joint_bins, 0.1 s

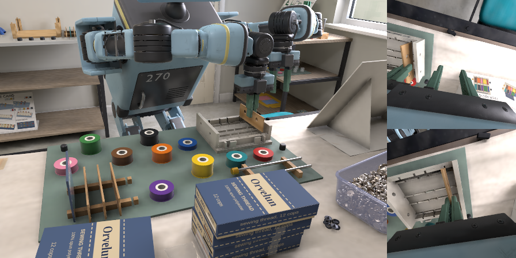R joints 137 -6 -95 84 -82 86 -82, 459 114 77, 6 -1 -100, 16 99 0, 3. L joints 142 63 -90 132 97 -91 60, 426 254 127, 16 -3 -99, 16 99 0, 40. Torso joints 265. Base. Camera 1150 -496 454, -78 45 -44, 49 87 2

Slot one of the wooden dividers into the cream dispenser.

128 129 128 130 128 128 129 1 128 128 128 128 128 128 128 94 128 128 128 128
